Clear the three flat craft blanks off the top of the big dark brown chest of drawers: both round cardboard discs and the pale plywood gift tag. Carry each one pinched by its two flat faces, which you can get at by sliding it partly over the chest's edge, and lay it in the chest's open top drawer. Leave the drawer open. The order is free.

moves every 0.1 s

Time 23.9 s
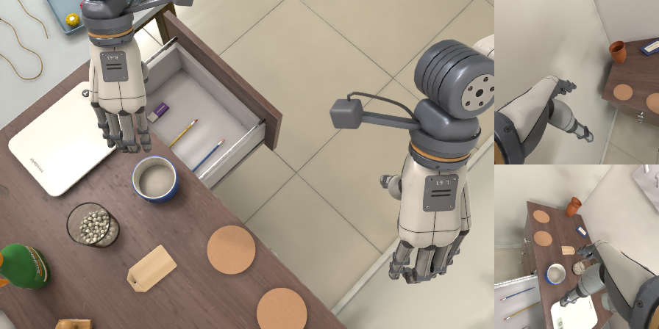C573 R459670321500600500506500400096t515488623i521606624m504606625r487607622l472604602e453569388 L547646273500600500494500600096t515512623i521394624m504394625r487393622l472396602e608599325

hold
L501497501
L502492502
L504483504
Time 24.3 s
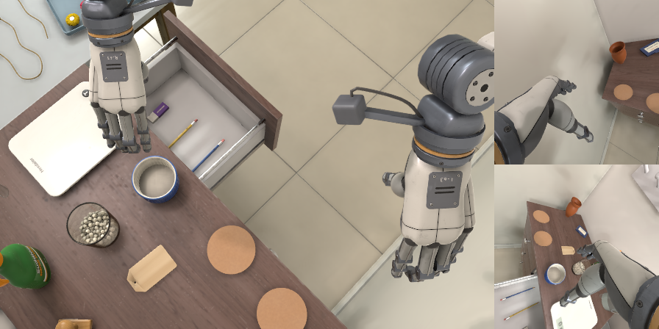C573 R459670321500600500506500400096t515488623i521606624m504606625r487607622l472604602e453569388 L548644273500600500494500600096t515512623i521394624m504394625r487393622l472396602e609598325

L506475507
L508466509
L510458511
L511453512
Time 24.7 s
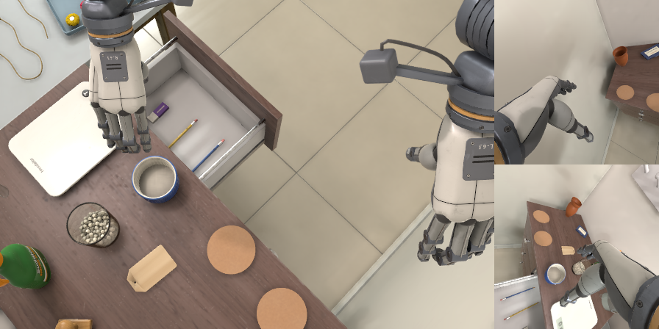C573 R459670321500600500506500400096t515488623i521606624m504606625r487607622l472604602e453569388 L551628278500600500494500600096t515512623i521394624m504394625r487393622l472396602e613591325

L511452513
L512452513
L511453513e509467505
L510457511e509462508
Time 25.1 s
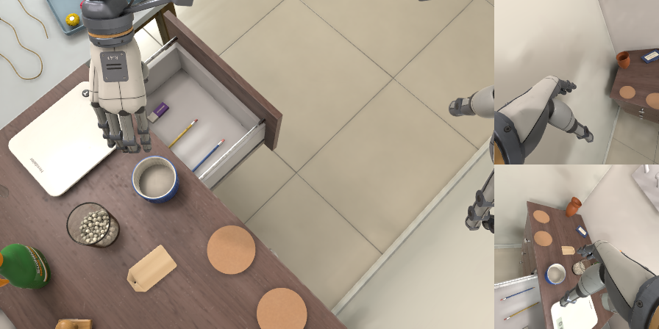C573 R459670321500600500506500400096t515488623i521606624m504606625r487607622l472604602e453569388 L556607283500600500494500600096t515512623i521394624m504394625r487393622l472396602e618579326

L509463509e507466509
L506473507e505476508
L504482505e503483506
L502491502e502489504
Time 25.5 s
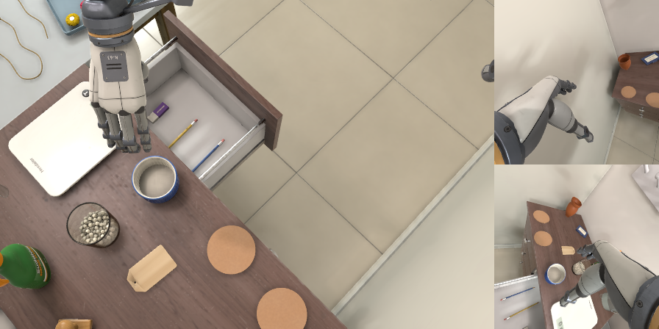C573 R459670321500600500506500400096t515488623i521606624m504606625r487607622l472604602e453569388 L559596286500600500494500600096t515512623i521394624m504394625r487393622l472396602e620567329

L501497500e501496501
hold
L500500500
hold
hold
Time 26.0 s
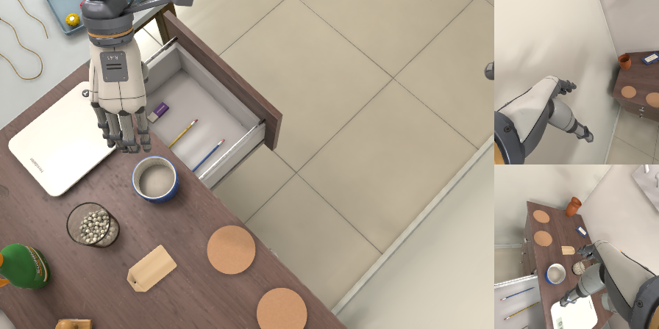C573 R459670321500600500506500400096t515488623i521606624m504606625r487607622l472604602e453569388 L559596286500600500494500600096t515512623i521394624m504394625r487393622l472396602e620566329

R501501497499499501500
R503502493499499502500
R505504488498498503500
R506505483497497505500
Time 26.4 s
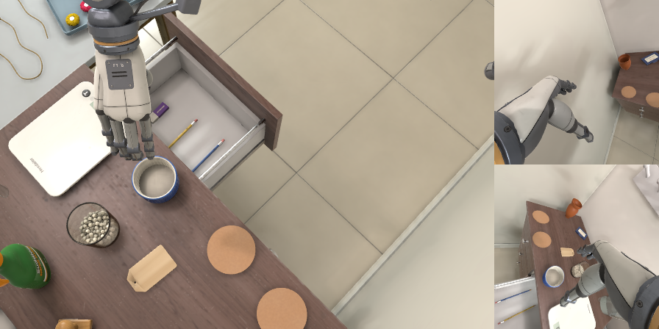C573 R461671317497600497509498400096t515488623i521606624m504606625r487607622l472604602e452572388 L559596286500600500494500600096t515512623i521394624m504394625r487393622l472396602e620566329

R508505477496496506500
R510505473495496507500
R513504469493496508500
R515501465492497509500
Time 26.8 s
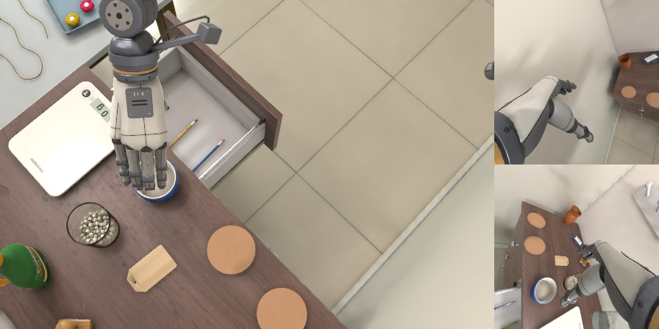C573 R465673305486598488515491402096t515488623i521606624m504606625r487607622l472604602e450581384 L559596286500600500494500600096t515512623i521394624m504394625r487393622l472396602e620566329

R516498462492498509500
R516495461491499510500
R517492460490501510500
R517488461490504510500
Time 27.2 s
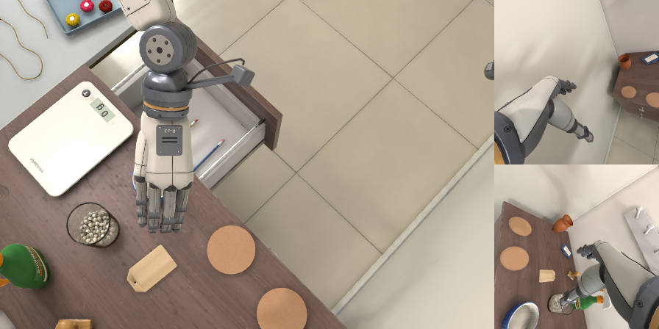C573 R472670288472593476516480403096t515488623i521606624m504606625r487607622l472604602e451596377 L559596286500600500494500600096t515512623i521394624m504394625r487393622l472396602e620566329

R517485464491506509500e510540483
R516483468492508508500e514542483
R513482473493510507500e518542483
R511480477494512505500e521538482
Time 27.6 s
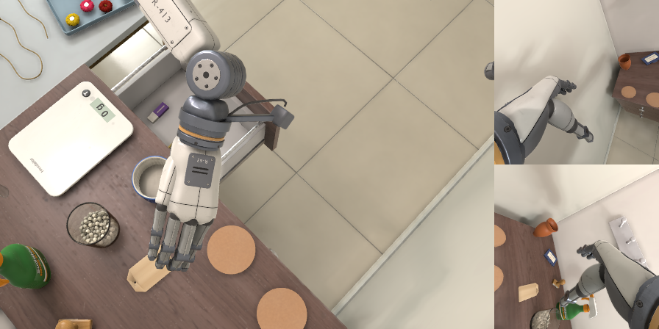C573 R478663275459587472506471404096t515488623i521606624m504606625r487607622l472604602e457614369 L559596286500600500494500600096t515512623i521394624m504394625r487393622l472396602e620566329

R509482483497514502500e524536482
R509484489499515499500e527534483
R509488494501515496500e529532484
R509492498502514493500e531528485
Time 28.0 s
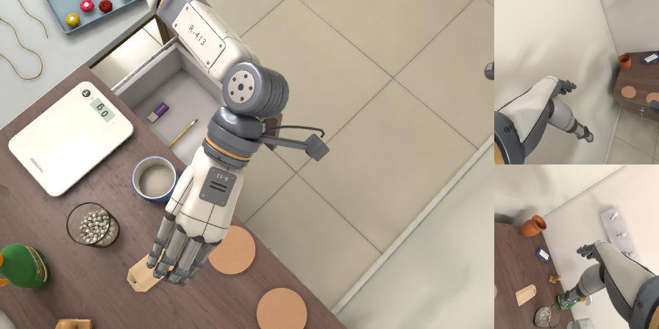C573 R481657271457588482484472405096t515488623i521606624m504606625r487607622l472604602e468629362 L559596286500600500494500600096t515512623i521394624m504394625r487393622l472396602e620566329

R510496501504514490500e531525487
R511500503505513488500e531522488
R512504504506511486500e530519490
R513507506506509485500e529516492
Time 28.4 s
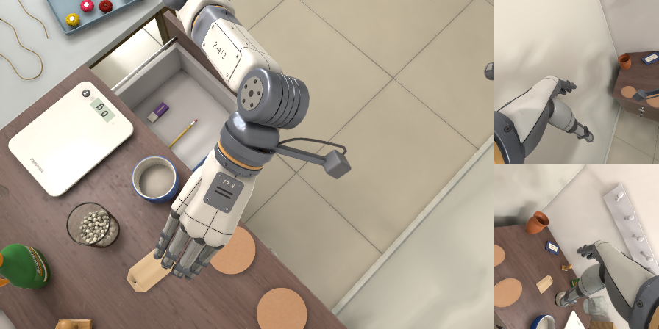C573 R487658273473596496462486408096t515488623i521606624m504606625r487607622l472604602e482638356 L559596286500600500494500600096t515512623i521394624m504394625r487393622l472396602e620566329

R514508507506508486500e527513493
R514508507506507487500e525510494
R513507507506505488500e523508495
R512507506506504490500e519506496
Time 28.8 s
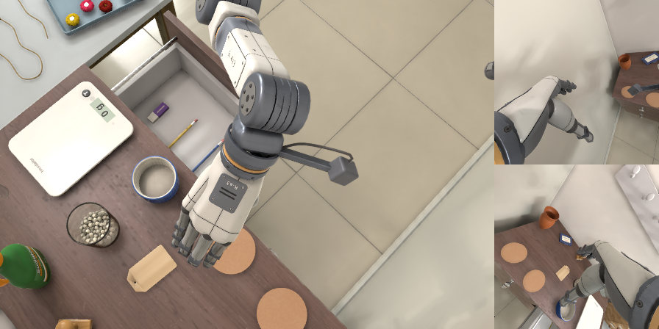C573 R494662277492599507453503412096t515488623i521606624m504606625r487607622l472604602e493643354 L559596286500600500494500600096t515512623i521394624m504394625r487393622l472396602e620566329

R510507505505503492500e514504497
R507504504503502494500e510503498
R505502503502501496500e506502499
hold
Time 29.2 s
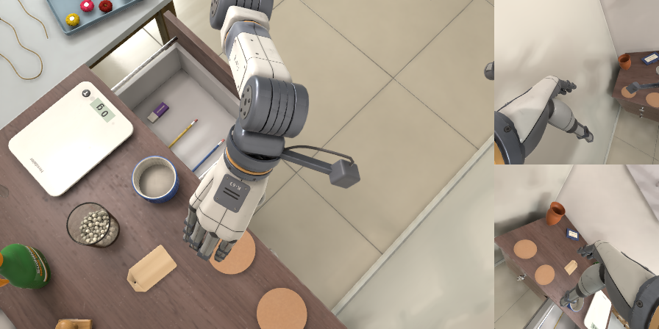C573 R497663279500599512451510413096t515488623i521606624m504606625r487607622l472604602e498645353 L559596286500600500494500600096t515512623i521394624m504394625r487393622l472396602e620566329

hold
hold
R499502500 L500502500
R500506500e501506500 L500506500e500506500
R500512500e501513500 L500512500e500512500
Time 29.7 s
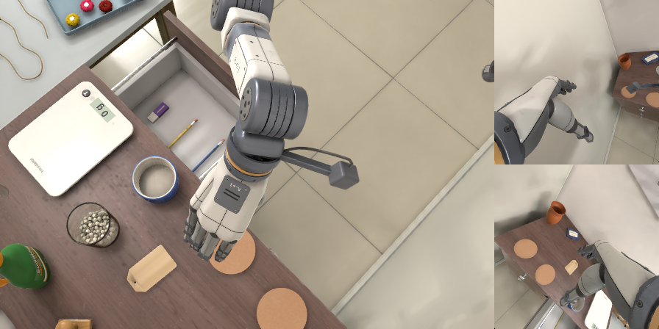C573 R498665279500599512451511413096t515488623i521606624m504606625r487607622l472604602e498645353 L559598286500600500494500600096t515512623i521394624m504394625r487393622l472396602e620567329

R500517500e500518499 L500516500e500517500
R500520499e500520500 L500520500e500520500
R500525500e500522502 L500525500e501522500
R500526500e500523502 L500527500e501523499
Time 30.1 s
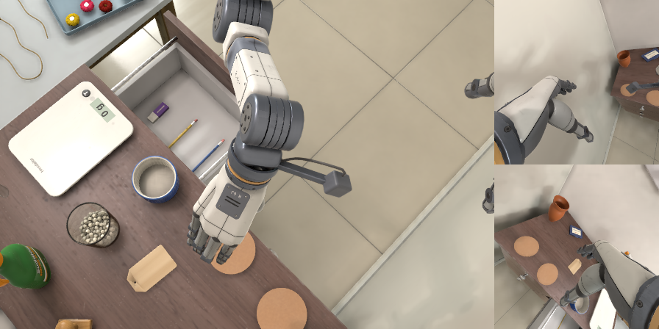C573 R498675279500599512451511413096t515488623i521606624m504606625r487607622l472604602e498654353 L559608286500600500494500600096t515512623i521394624m504394625r487393622l472396602e621576329

R500523500e500522501 L500523500e500522500
R500522500e500521501 L500522500e500522500
R500520500e500520500 L500520500e500521500
R500521500e500520500 L500520500e500521500
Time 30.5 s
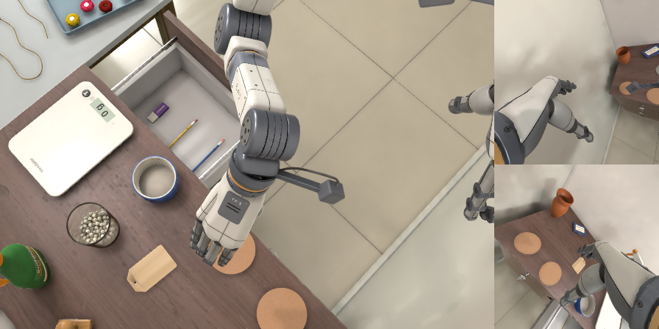C573 R498685279500599512451510413096t515488623i521606624m504606625r487607622l472604602e498663354 L559617286500600500494500600096t515512623i521394624m504394625r487393622l472396602e621585329

R500519500e500520500 L500519500e500520500
R500519500e500520500 L500519500e500519500
R500520500e500520500 L500520500e500520500
R500519500e500520500 L500519500e500519500
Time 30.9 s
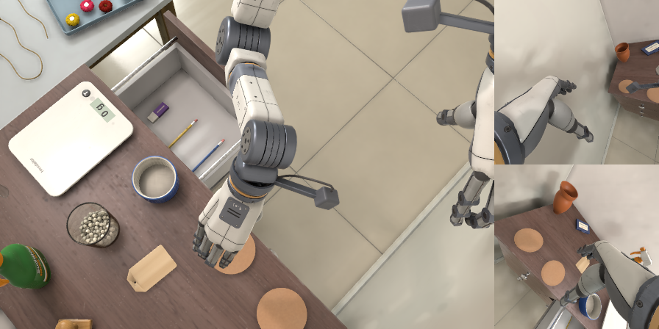C573 R498693279500599512451510413096t515488623i521606624m504606625r487607622l472604602e498672354 L559626286500600500494500600096t515512623i521394624m504394625r487393622l472396602e621594329

R500520500e500520500 L500520500e500520500
R500520500e500520500 L500520500e500520500
R500519500e500520500 L500519500e500519500
R500520500e500520500 L500520500e500520500
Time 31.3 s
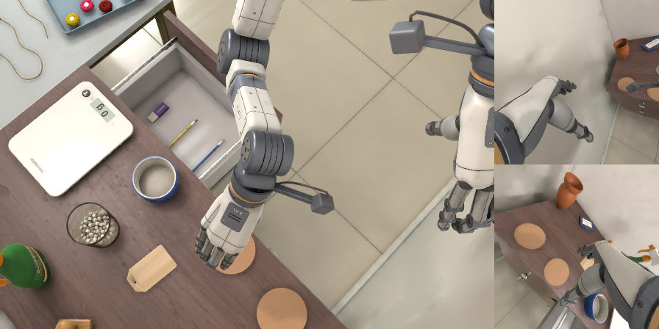C573 R498701279500599512451510413096t515488623i521606624m504606625r487607622l472604602e498681354 L559633286500600500494500600096t515512623i521394624m504394625r487393622l472396602e621603329

R500519500e500520500 L500519500e500520500
R500520500e500520500 L500520500e500520500
R500520500e500520500 L500520500e500520500
R500519500e500520500 L500519500e500520500
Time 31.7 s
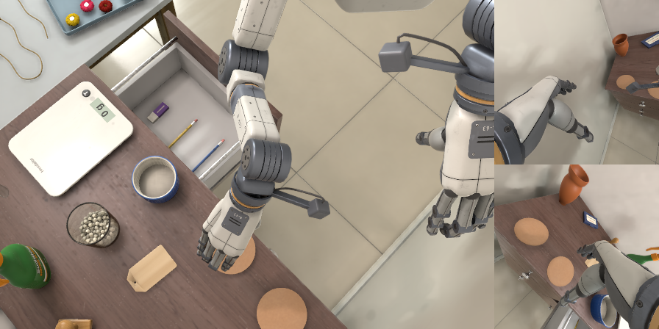C573 R498711279500599512451510413096t515488623i521606624m504606625r487607622l472604602e498689354 L559643286500600500494500600096t515512623i521394624m504394625r487393622l472396602e621611329

R500518500e500520499 L500518500e500519500
R500514500e499518497 L500514500e499517501
R500508500e499512498 L500508500e499511501
L500503500
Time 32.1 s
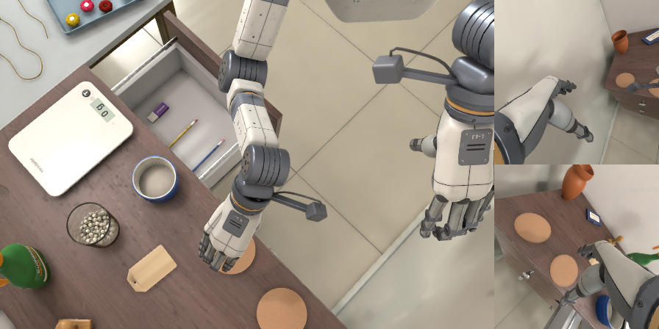C573 R498716279500599512451510413096t515488623i521606624m504606625r487607622l472604602e498697353 L559648286500600500494500600096t515512623i521394624m504394625r487393622l472396602e620618330

hold
hold
hold
hold
R499504498500498500500t500505501i500495501m500495500r500495500l500497502
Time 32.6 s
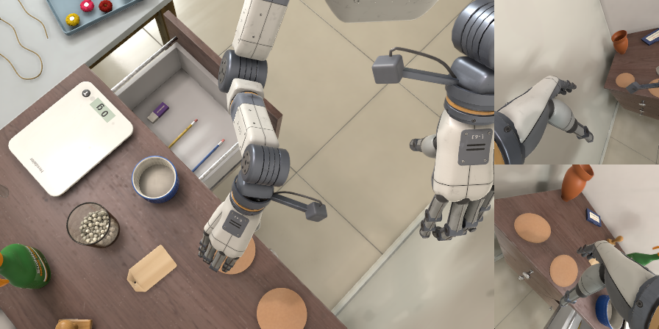C573 R498716279500599512451510413096t515488623i521606624m504606625r487607622l472604602e498697353 L559648286500600500494500600096t515512623i521394624m504394625r487393622l472396602e620618329

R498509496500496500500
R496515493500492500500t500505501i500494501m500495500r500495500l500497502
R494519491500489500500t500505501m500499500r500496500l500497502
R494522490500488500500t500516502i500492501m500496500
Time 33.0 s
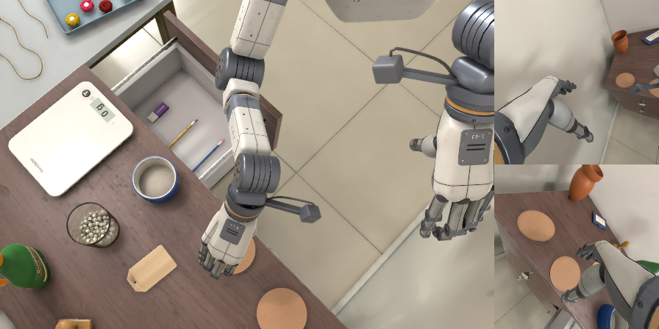C573 R496721276499599512461511408091t515494624i521599626m504601625r488600622l472600605e496697354 L559648286500600500494500600096t515512623i521394624m504394625r487393622l472396602e620618329

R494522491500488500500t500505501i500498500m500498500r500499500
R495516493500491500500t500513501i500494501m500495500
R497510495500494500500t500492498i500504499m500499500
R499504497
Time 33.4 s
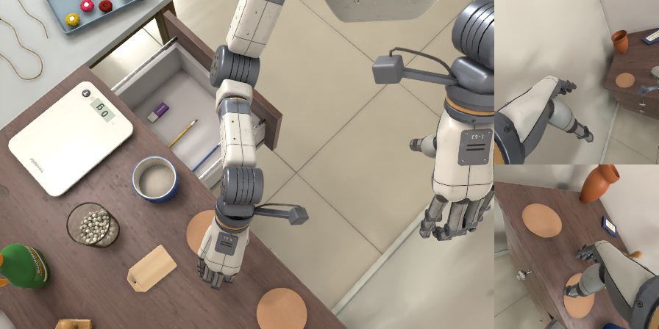C573 R494729273498599512474511404075t515505626i521594626m504597625r488599622l472598606e494696355 L559648286500600500494500600096t515512623i521394624m504394625r487393622l472396602e620618329

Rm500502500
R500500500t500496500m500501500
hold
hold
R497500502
